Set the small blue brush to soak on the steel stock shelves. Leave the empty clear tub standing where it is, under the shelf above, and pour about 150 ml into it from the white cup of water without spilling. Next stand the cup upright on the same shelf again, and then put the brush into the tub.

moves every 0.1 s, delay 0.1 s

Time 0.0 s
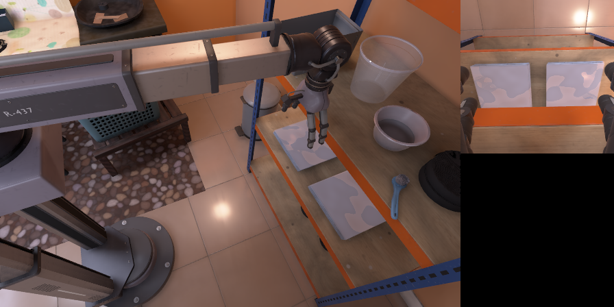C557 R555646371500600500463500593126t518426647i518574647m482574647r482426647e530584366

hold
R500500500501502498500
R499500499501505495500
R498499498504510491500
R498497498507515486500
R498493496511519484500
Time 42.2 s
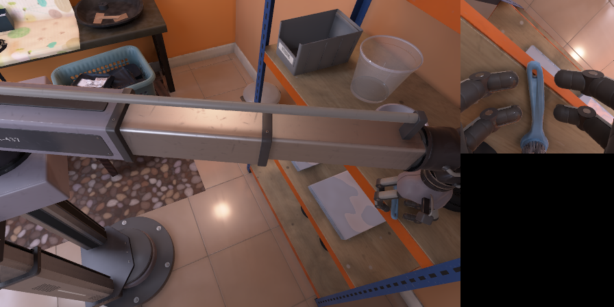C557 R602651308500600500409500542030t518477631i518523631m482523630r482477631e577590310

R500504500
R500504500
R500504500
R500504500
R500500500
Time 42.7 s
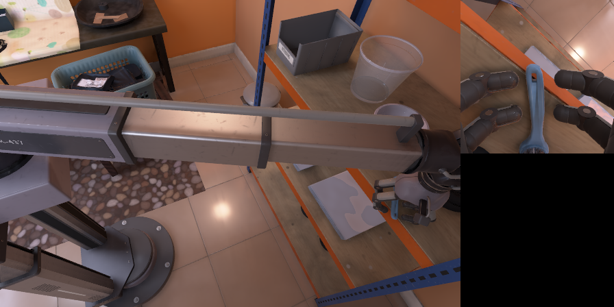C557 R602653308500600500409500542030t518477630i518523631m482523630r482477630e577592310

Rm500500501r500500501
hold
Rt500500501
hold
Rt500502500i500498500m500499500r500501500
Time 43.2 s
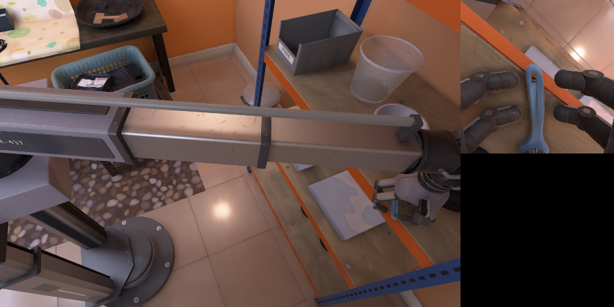C557 R602653308500600500409500542030t518477630i518523631m482523630r482477630e577591310

Rt500505500i500495500m500495500r500505500
hold
Ri500495500m500495500r500505500
Rt500502500i500495500m500495500r500505500
Rt500502500i500495500m500495500r500505500
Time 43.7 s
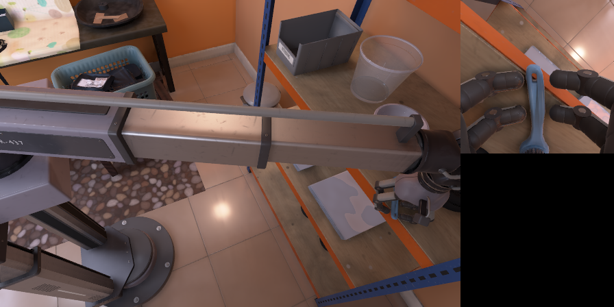C557 R602653308500600500409500542020t518482630i518517631m482518630r482482630e577591310

Rt500503500i500495500m500495500r500505500
Rt500503500i500495500m500495500r500505500
Rt500504500i500495500m500501500r500500501
Rt500499500i500498499m500498499r500502499
Rt500501498i500496496m500495497r500505497
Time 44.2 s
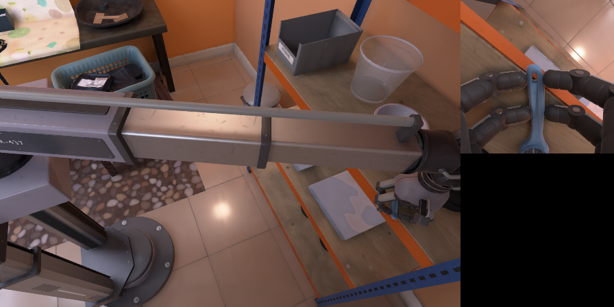C557 R602653308500600501409500542012t518485631i518512631m482514631r482486631e577591310

Rt500503498i500493495m500491496r500508496
Rt500505498i500493496r500508496
hold
Rt500504498
hold
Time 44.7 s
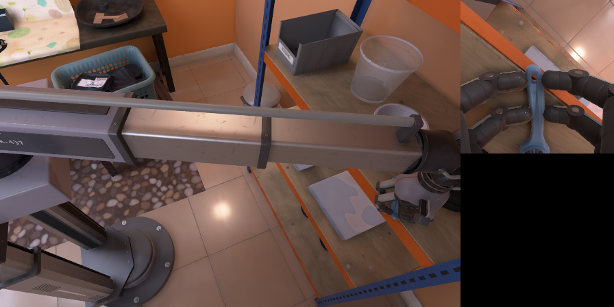C557 R602653308500600500409500542011t518485630i518512630m482513630r482487630e577591310

hold
R500498500
R500493500e500493500
R500484500e500485500
R500477500e500479500
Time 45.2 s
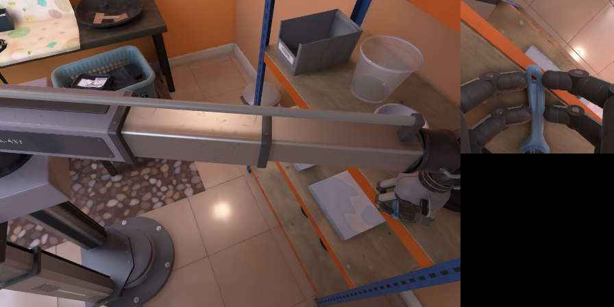C557 R602651308500600500409500542011t518485630i518512630m482513630r482487630e577588310

R500474500e500478500
R500475500e500478500
R500480500e500480500
R500488500e500488500
hold
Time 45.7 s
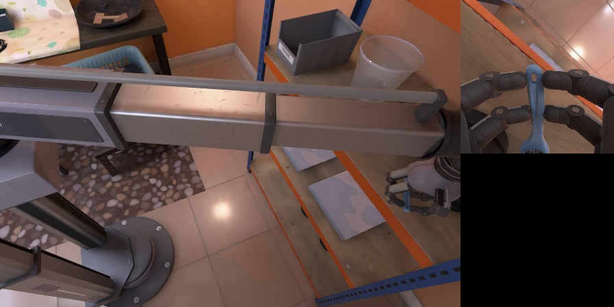C557 R602639308500600500409500542011t518485630i518512630m482513630r482487630e577577310

hold
hold
hold
R500500503500503498500
R500500508500507496500
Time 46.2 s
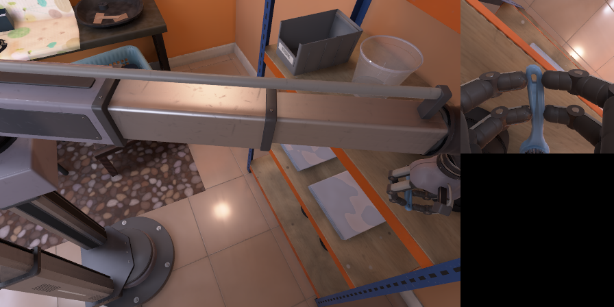C557 R602639308500600500409500542011t518485630i518512630m482513630r482487630e577577310

R500499515501514493500
R501498521503519490500
R502497525505522488500
R502495527507525487500
R502494527510524488500
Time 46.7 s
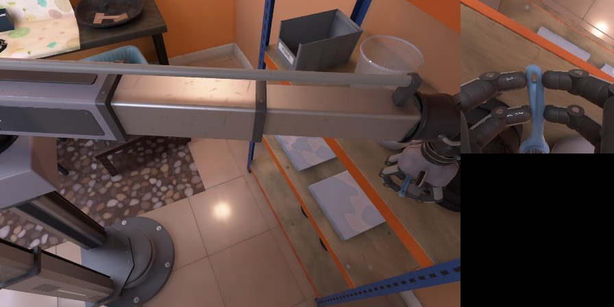C557 R604638318518598502429511569011t518485630i518512630m482513630r482487630e566577319

R501493527512524489500
R502492525514523491500
R502491525516523491500
R502489526518523492500
R502488527519522494500
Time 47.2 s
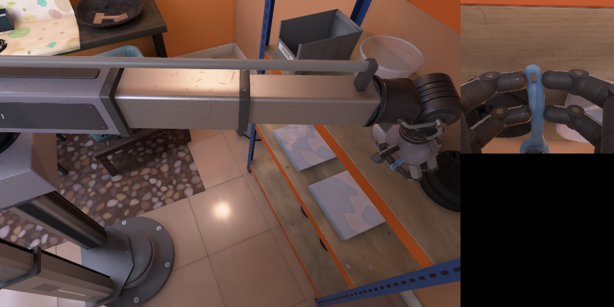C557 R606633333540591513469500595011t518485630i518512630m482513630r482487630e555577326

R502487526519521495500
R502487526520521496500
R502487525521520497500
R503486526521520497500
R503485526521520498500
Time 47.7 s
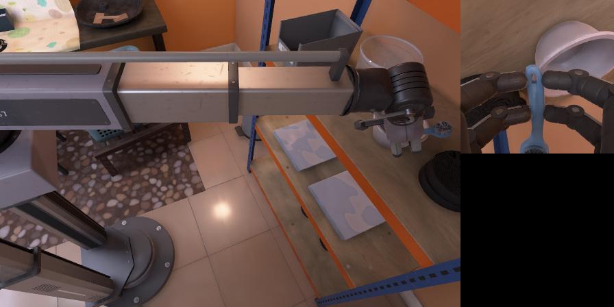C557 R608626348555579526507465593011t518485630i518512630m482513630r482487630e548577333

R502485526522520498500
R502484526522519498500
R502484527522519499500
R503484527523519499500
R503484525523518499500
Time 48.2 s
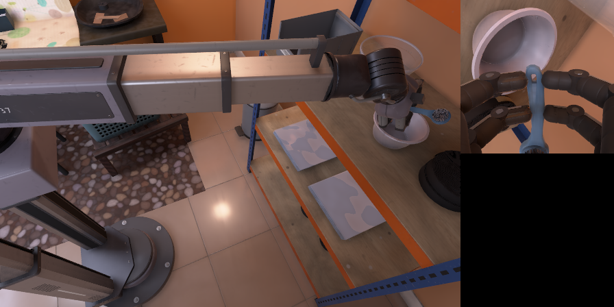C557 R610617362569565532535432564011t518485630i518512630m482513630r482487630e542577342

R503483526524517500500
R503482526524516500500
R503482526525516500500
R503483525526516501500
R503483524525514501500
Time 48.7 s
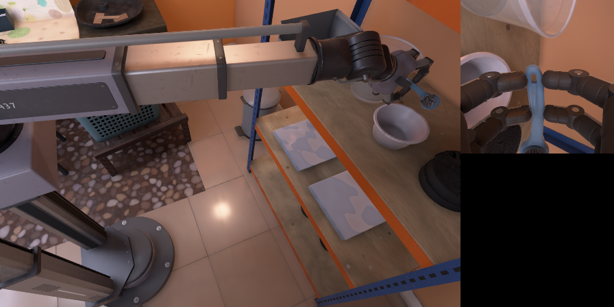C557 R612607377580549534548413513011t518485630i518512630m482513630r482487630e538577354

R504482525526514501500
R504482525526513501500
R504483525527512501500
R504483524527511502500
R504485523527511502500i500494498r500508496
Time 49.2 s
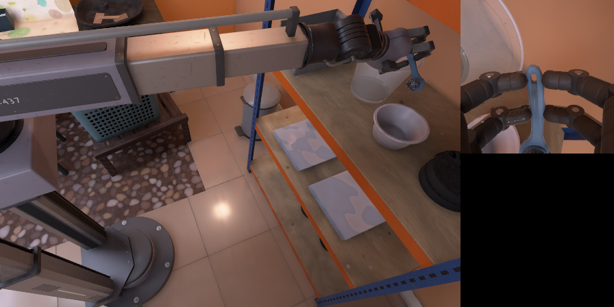C557 R615598390588534534546421459011t518485630i518512630m482513630r482487630e536577366

R504486523528510503500
R504487523528509504500
R505489521528509505500
R505491521528508505500
R505493520528507506500
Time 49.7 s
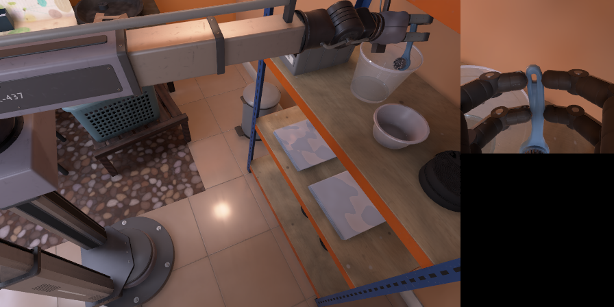C557 R618591402592522531538457418011t518485630i518512630m482513630r482487630e537577378

R506495519527506507500
R508503518523506509500
R510512514516505512500
R512522510506503514500
R513529507499501515500
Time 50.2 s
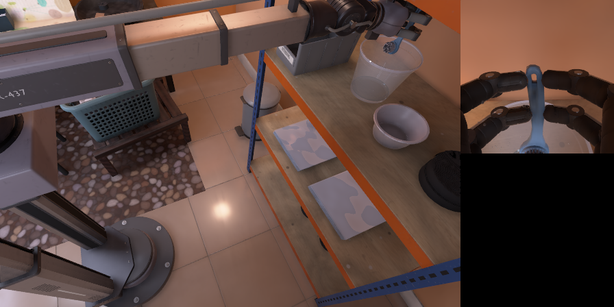C557 R622593411592525530531499405011t518485630i518512630m482513630r482487630e543577386

R512531505495500515500
R510530504494500515500
R506527502495500514500
R503524501496500513500
R501523500496500513500
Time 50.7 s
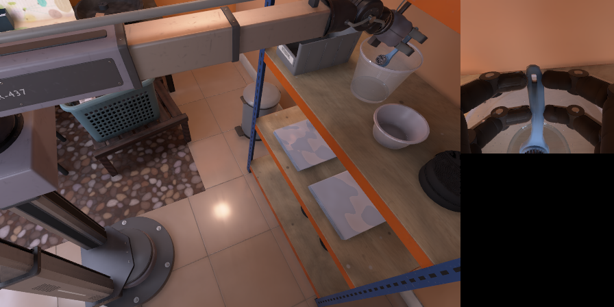C557 R627609413582551526531500405011t518485630i518512630m482513630r482487630e554577390

R499523500495500513500
R499522500495500513500
R499521500495500513500
R500521500495500514500
R500520500495500514500
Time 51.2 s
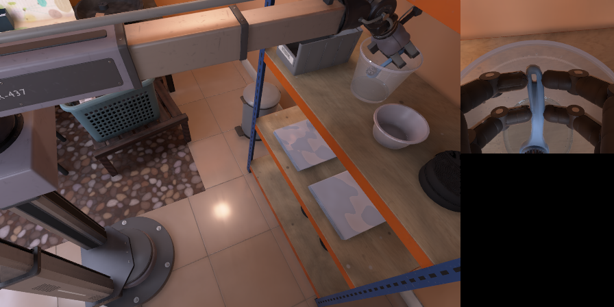C557 R627621413567571521531500405011t518485630i518512630m482513630r482487630e563577393

R500516500496500511500
R499511499497500508500
R499506500499500505500
R500502500
hold
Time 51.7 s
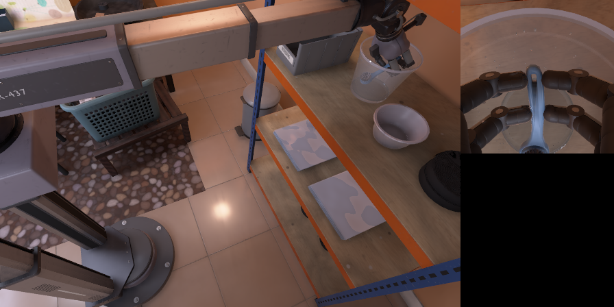C557 R626628413554582518531500405011t518485630i518512630m482513630r482487630e569577394

hold
hold
hold
R500503500
R500509500e500509500
